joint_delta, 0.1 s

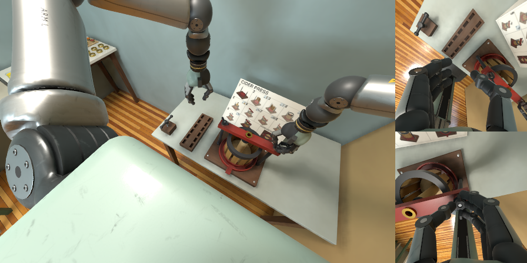R joints 114 24 -127 104 -59 15 -92, 521 -136 279, 0 0 -100, -18 -98 0, 15, tips 0 -19 144, 23 6 146, 0 14 146, -23 6 146. L joints 129 45 -129 112 -71 21 -81, 500 271 373, 0 -1 -100, 61 -80 1, 36, tips 0 28 145, 23 -26 147, 0 -26 146, -23 -25 146. Torso joints 849. Base. Camera 115 37 801, 45 28 -85, 52 -85 0

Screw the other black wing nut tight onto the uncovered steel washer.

R500501501502499500506485t500536477i500481490m500480490r500480489 L500500500500500500500499t500500499i500500500m500500500r500500500 B500500500
